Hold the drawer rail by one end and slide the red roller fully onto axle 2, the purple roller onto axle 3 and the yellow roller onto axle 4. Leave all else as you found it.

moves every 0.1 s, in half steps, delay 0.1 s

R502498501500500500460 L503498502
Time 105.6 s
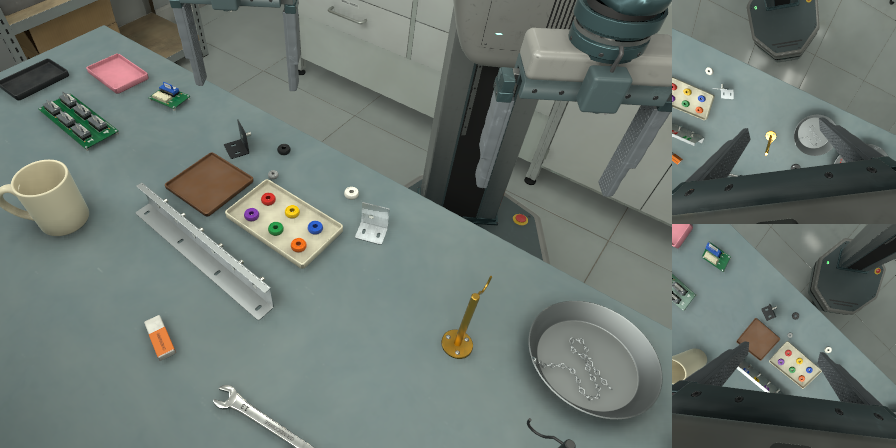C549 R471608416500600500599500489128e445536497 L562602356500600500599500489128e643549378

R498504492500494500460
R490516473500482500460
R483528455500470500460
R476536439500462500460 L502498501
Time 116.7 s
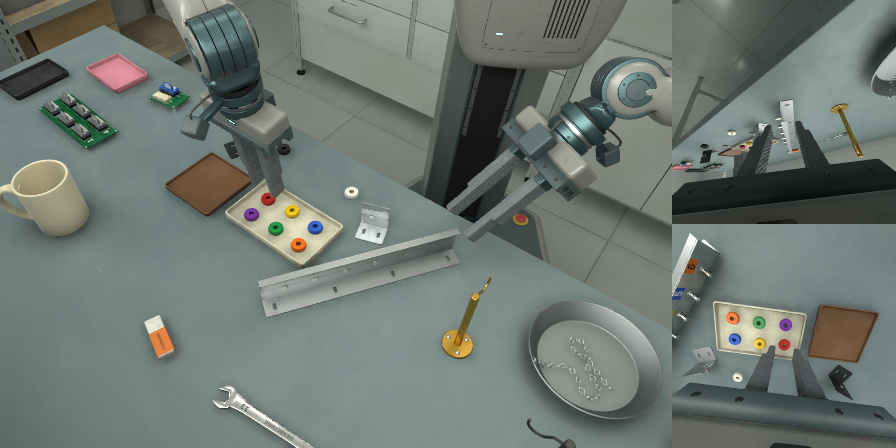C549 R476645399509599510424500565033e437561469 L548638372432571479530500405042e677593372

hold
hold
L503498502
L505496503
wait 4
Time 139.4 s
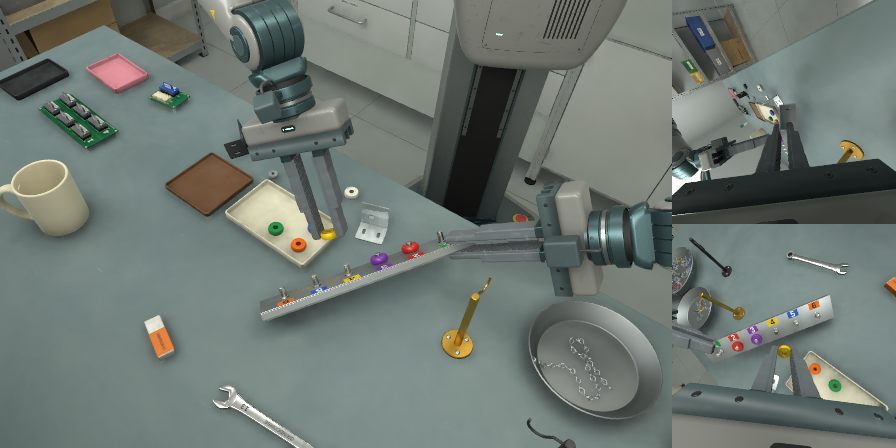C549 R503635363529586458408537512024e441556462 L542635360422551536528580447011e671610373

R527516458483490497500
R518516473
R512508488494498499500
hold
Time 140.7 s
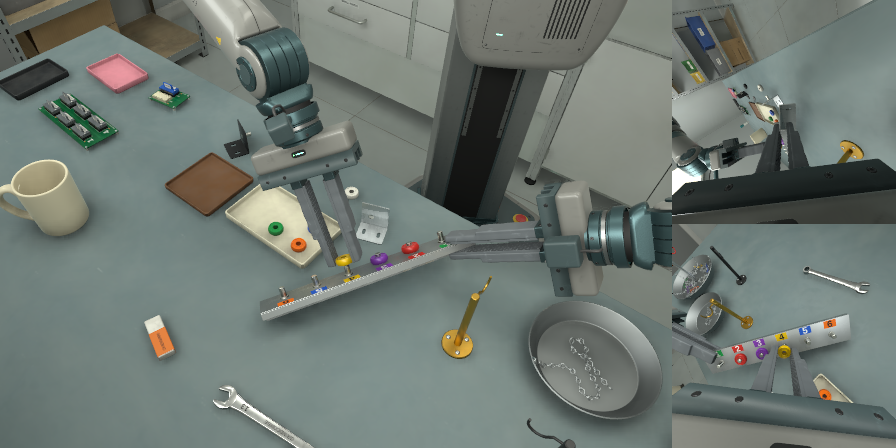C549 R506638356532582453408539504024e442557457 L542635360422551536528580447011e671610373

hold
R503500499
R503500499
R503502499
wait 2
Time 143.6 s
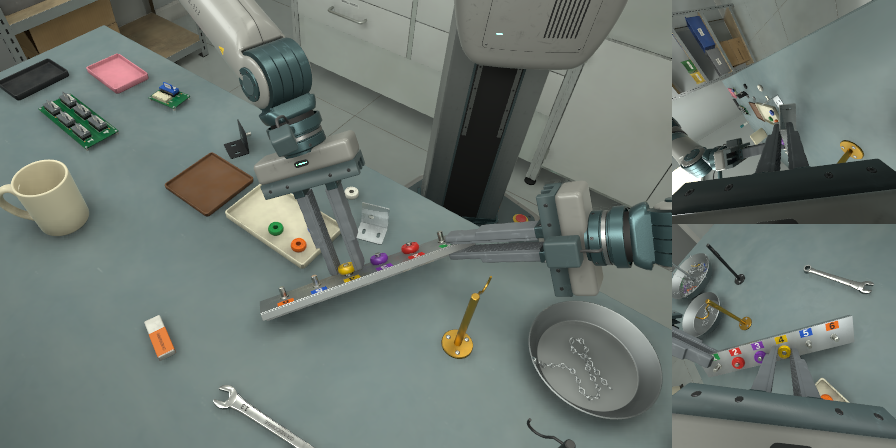C549 R507641354532582454408539504024e443558454 L542635360422551536528580447011e671610373

hold
hold
R503500502500500500510
R503500502500500500509
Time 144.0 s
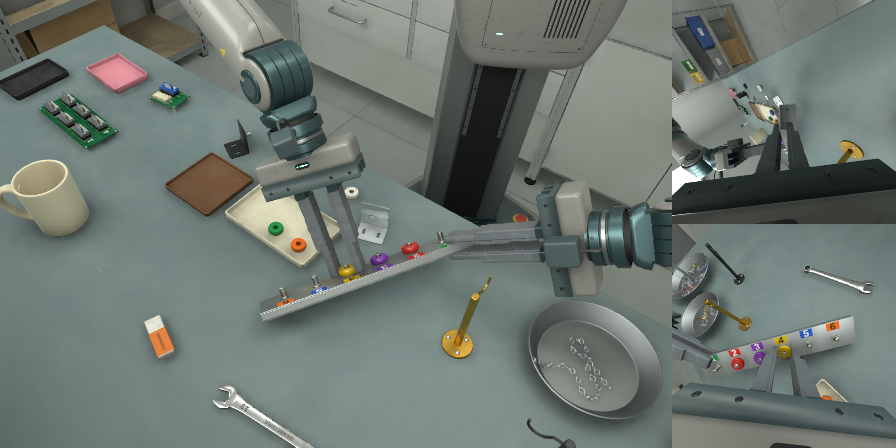C549 R507641354532583454408538504024e443558454 L542635360422551536528580447011e671610373

hold
hold
R502494504
R497482512
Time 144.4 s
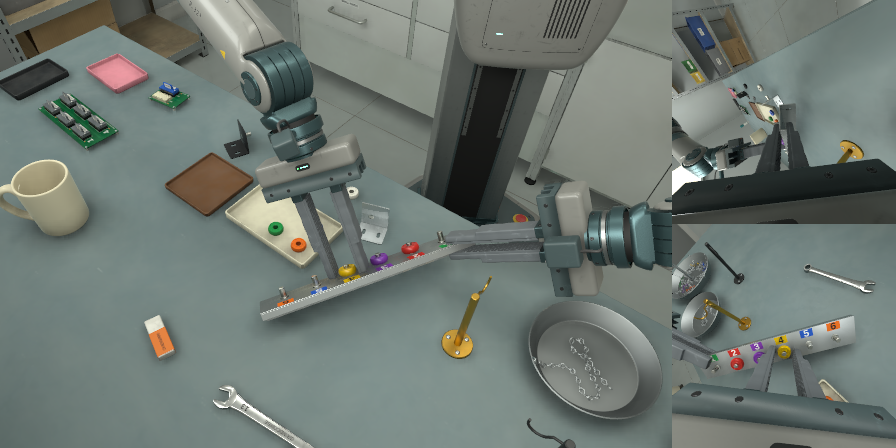C549 R507641354532583454408538504033e443558453 L542635360422551536528580447011e671610373

R491468523
R486450536502502501500
R482436545508506502500
R482428550517512503500 L503500507491500499500
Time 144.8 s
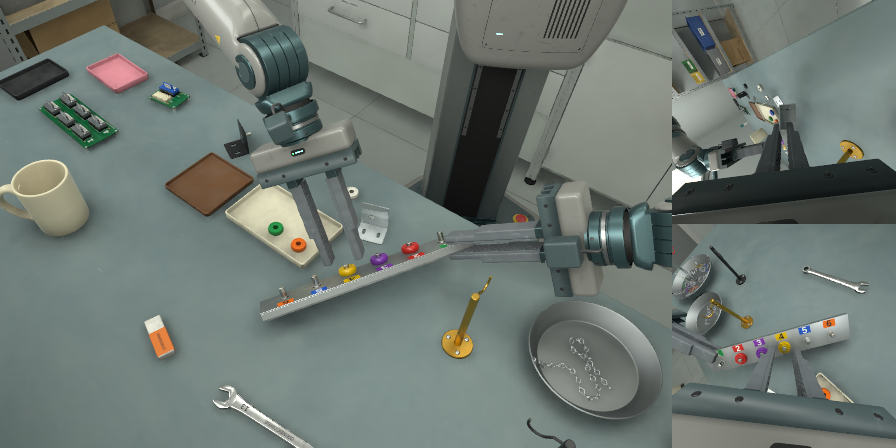C549 R505635358531583454408538506033e441557460 L542635360422551536528580447011e671610373

R485426549526518504500 L504504509482502499500
R487428546529520506500 L505510512473504498500
R490434541529520506500 L504512514466504498500
R493444535525518505500 L504514516462506498500
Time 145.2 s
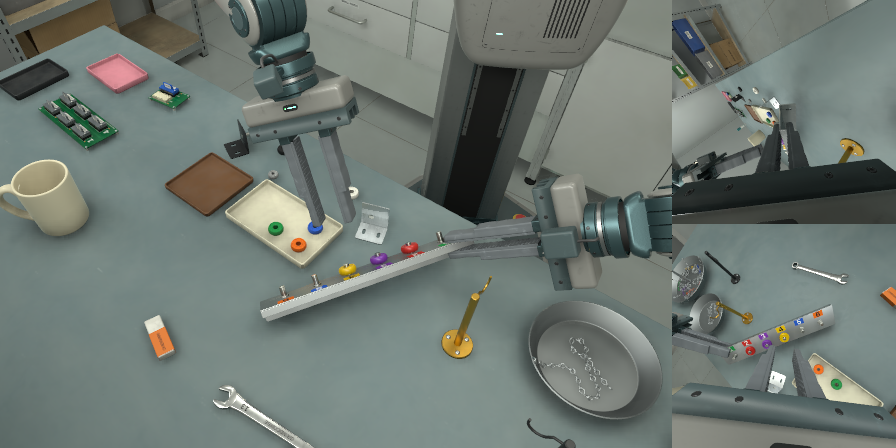C549 R502625365526589462408535518033e442552463 L542636361423555531528574439011e672609373

R494456529520514505500 L503514518458506496500
R498472520 L503514518456506495500e512462495
L502514520456506495500
R501494505 L502516520456504495500
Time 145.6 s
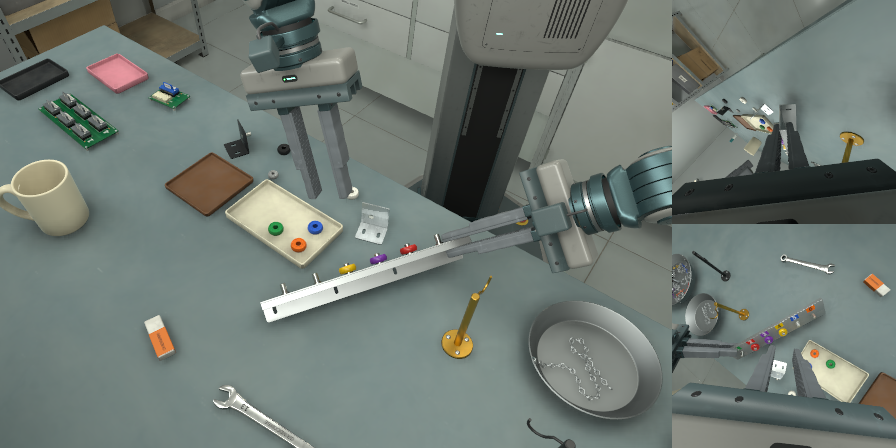C549 R501619369521593470409530529033e444545463 L542640363425563518529556423011e675605373

L501514522457504493500
L501514522457504493500
L499512521458506492500
L500512519463504492500
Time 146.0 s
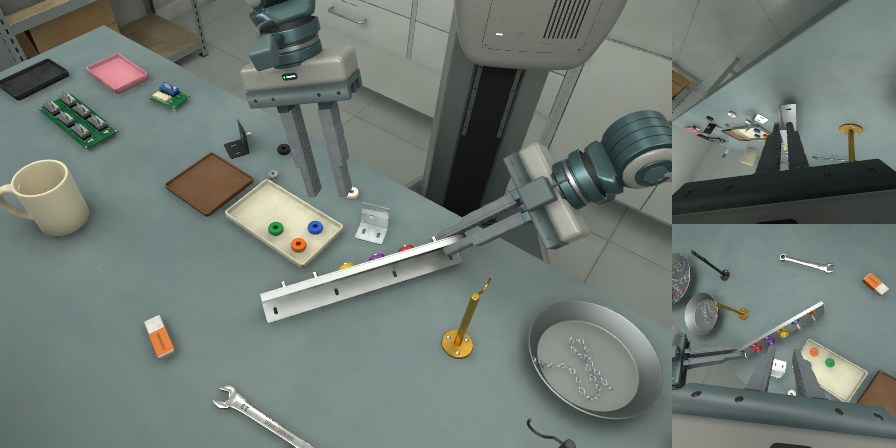C549 R501618369521593470409530529033e445545463 L542643366428569499531531410011e675596372

L500508516468504495500
L501506514475504495500
L500502512481504496500
L500500507
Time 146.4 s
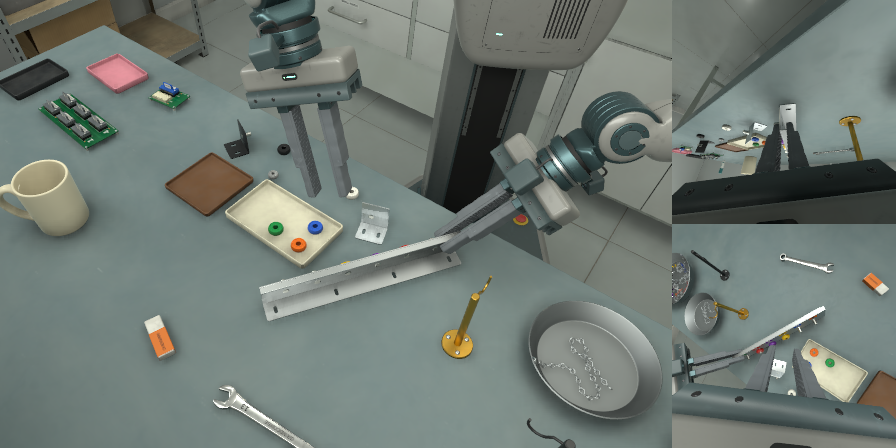C549 R501618369521593470409530529033e445545462 L541645368430571489531516406011e674595371

hold
hold
hold
hold
hold
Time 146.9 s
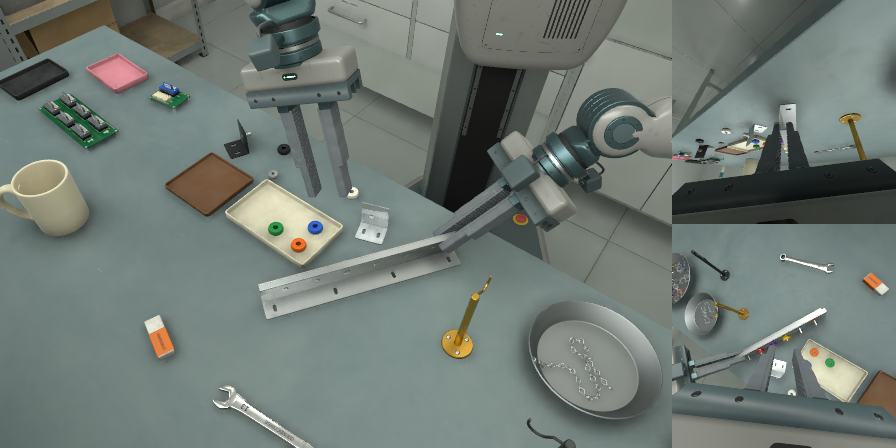C549 R501618369521593470409530529033e445545463 L541645368431571487530512405011e673594371

hold
L503498507
hold
hold
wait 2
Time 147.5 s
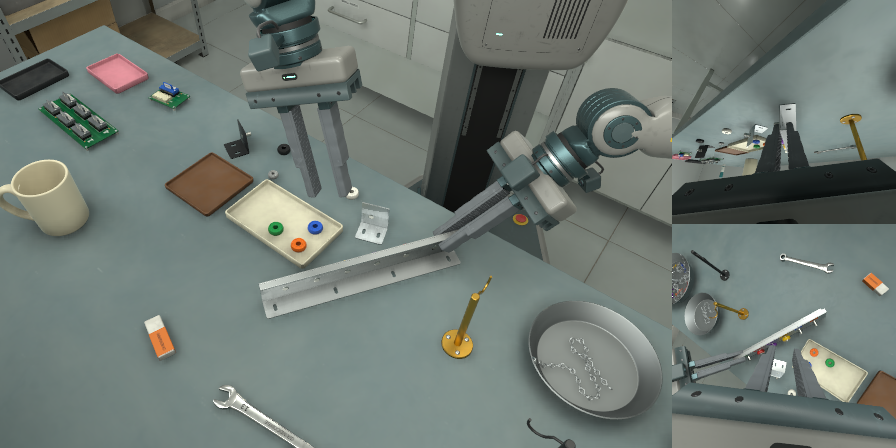C549 R501618369521593470409530529033e445545463 L541645369431571487530512405011e673595371

hold
R502498501500500500510 L502498501500502500532
hold
hold
L502500504500500500500
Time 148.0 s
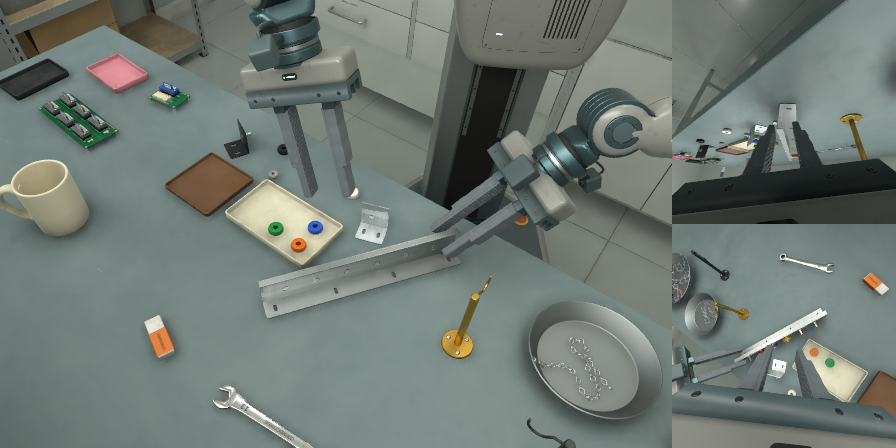C549 R501618369521593470409530529043e445545462 L541645369431571487530512405042e673595371

R504502500504506498500 L509492505
R509510496510516494500 L522480506e515482502
R514520492518526492500 L535460507
R517526487524532491500 L544440508
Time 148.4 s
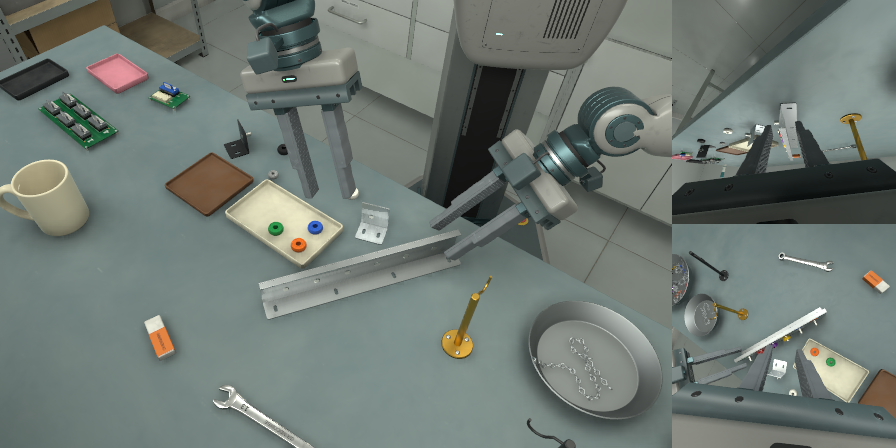C549 R501619369522593472410531532043e445545461 L542644369431571488530512405043e674594371

R518528485527536490500 L542418508
R518528485527540490500 L534400506
R517526487527542490500 L531394511
R517524487527542490500 L540400515e534432513
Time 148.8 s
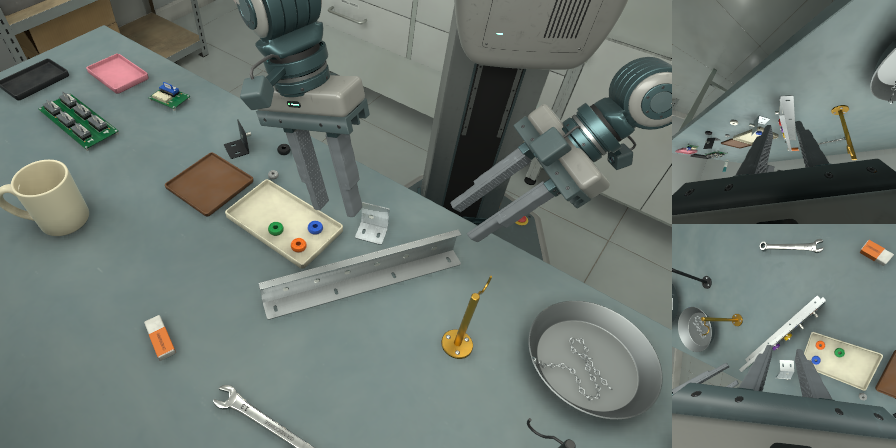C549 R504624366522596481420529553043e450541453 L549633370431571487530512405043e680586372

R517522487527542493500 L552418519e548442517
R518520485527540493500 L560438520
R518520485528540496500 L551462516
R517522487528540496500 L533480510
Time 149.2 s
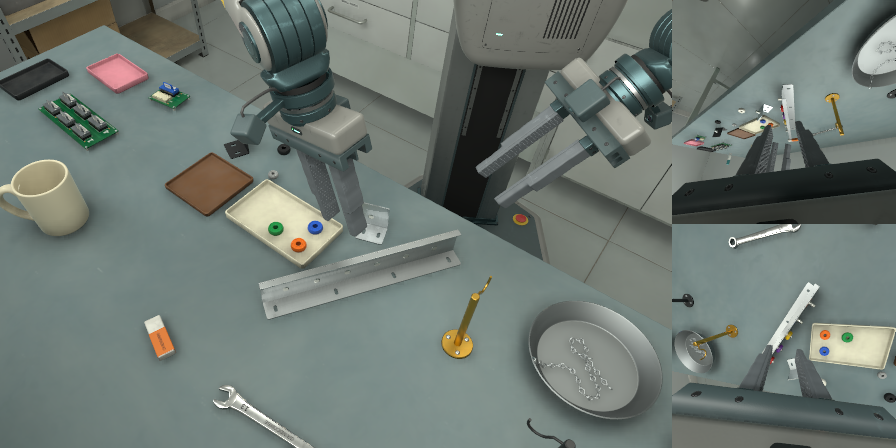C549 R507628363524597492439521576043e457539442 L557618373431571487530512405043e689575376

R515524486529540498500 L515492506
R514526488528540500500
R514528488525536501500
R512526491521532501500
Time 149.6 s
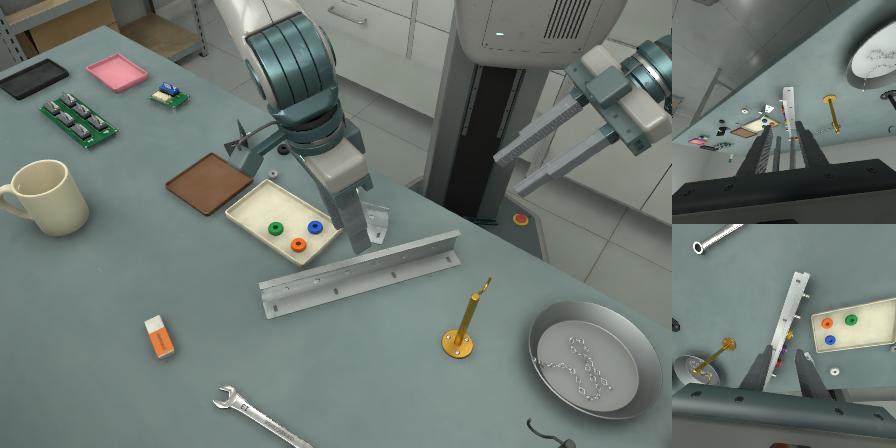C549 R509632361524597502456510589043e461539435 L560616373431571488530512405043e691574376

R510520494514522499500
R505512499509514501500
hold
hold
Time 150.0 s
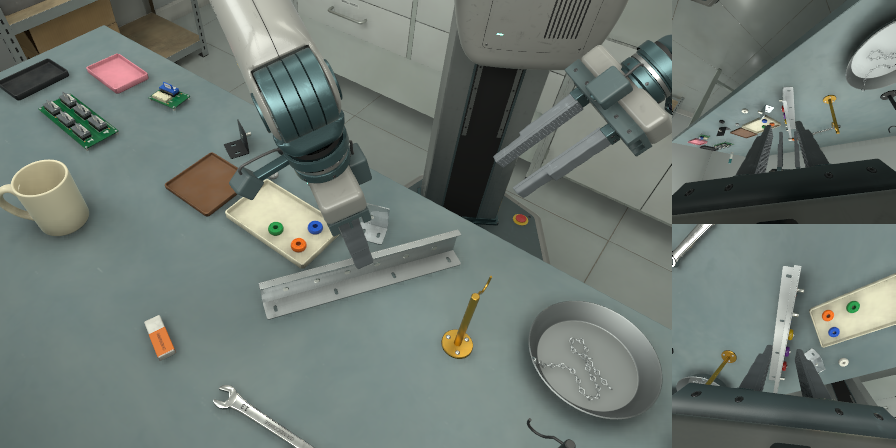C549 R510636360525597508469500595043e465540429 L560616373431571488530512405043e691574376

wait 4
R500496500 L502498501
hold
hold
hold
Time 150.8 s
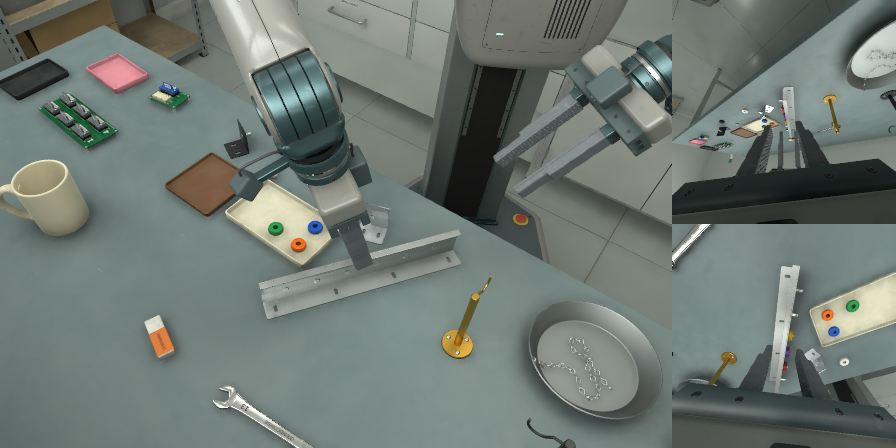C549 R510636359524597508470500596043e465540429 L560616373431571488530512405043e691574376

R506512501
R510526503
R513540505500498500500
R513544505
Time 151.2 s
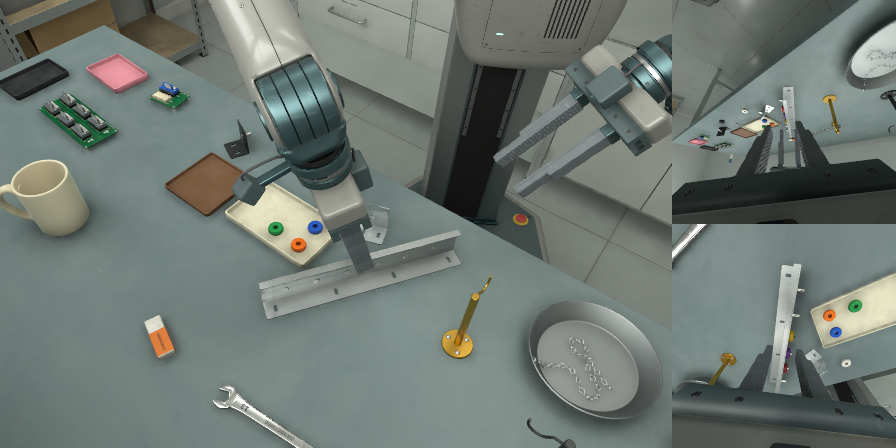C549 R511639359524597508470500595043e466541428 L560616373431571488530512405043e691574376

R513540505
R510530503
R507518504
L501498503
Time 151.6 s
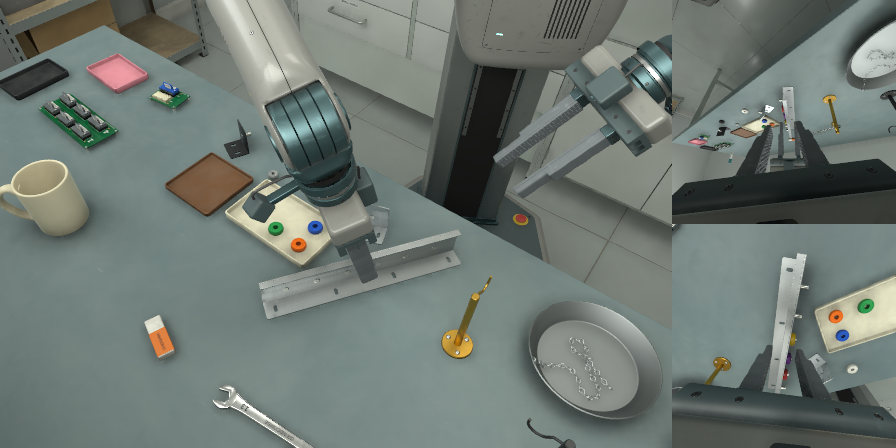C549 R513646360525597508470499595043e466544426 L560616373431571488530512405043e691574376

hold
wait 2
R502498501500500500497
R502498501500500500496
hold
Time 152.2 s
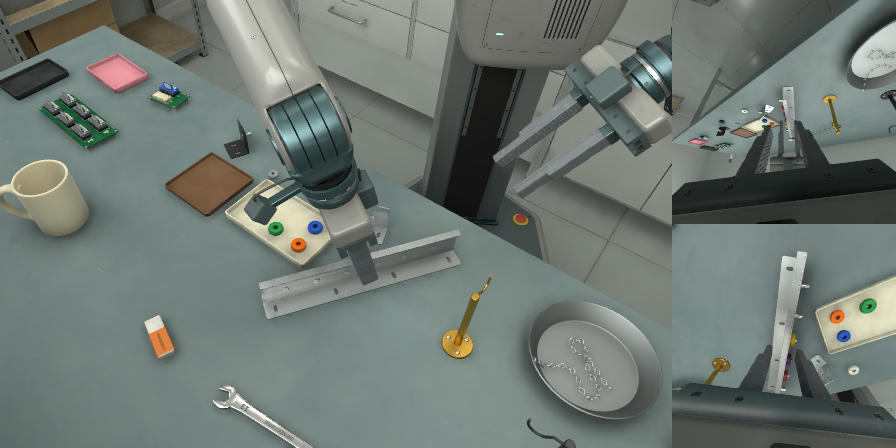C549 R513646360525597508470500595043e466544426 L559616373431571488530512405043e691574376

R501496503499500502497
hold
R501496503500500500497
hold
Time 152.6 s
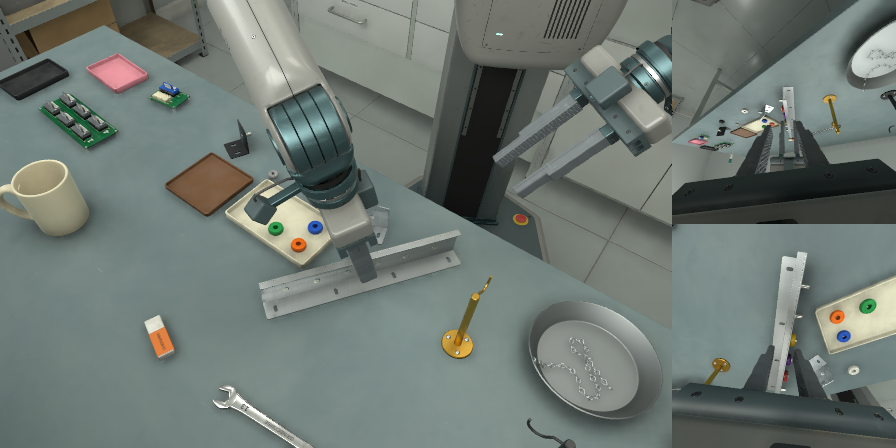C549 R513646360524597508470500595036e466544426 L559616373431571488530512405043e691574376

R502498501500500500497
hold
R502498501500500500497
hold
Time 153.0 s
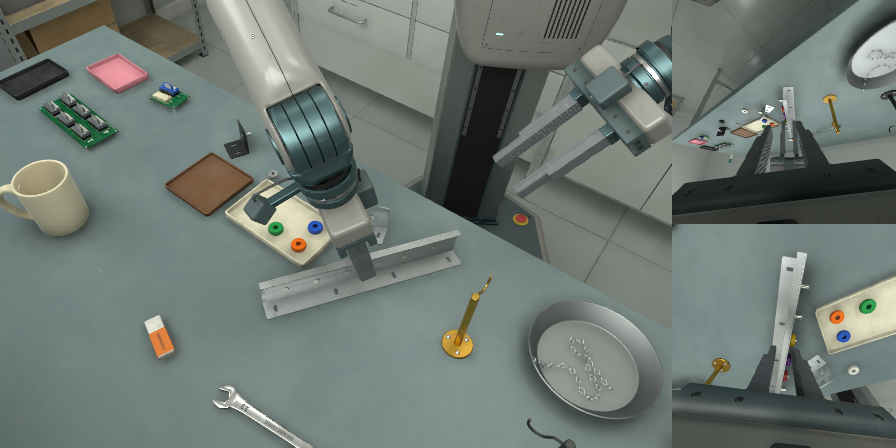C549 R513646360524597508470499595027e466544426 L559616373431571488530512405043e691574376

R503498502500500500497
hold
R501498503499500502497
R501498503
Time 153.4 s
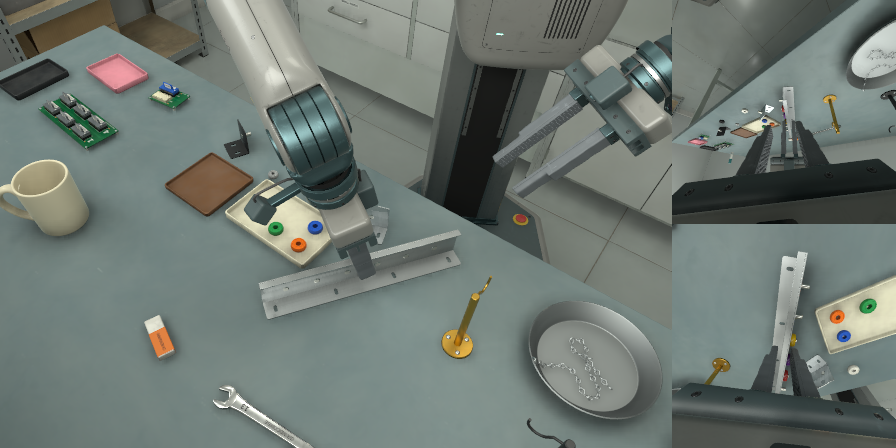C549 R513646360524597508470499595024e466544426 L559616373431571488530512405043e691574376

R501498503498500499497
hold
R502498501500500500497
hold
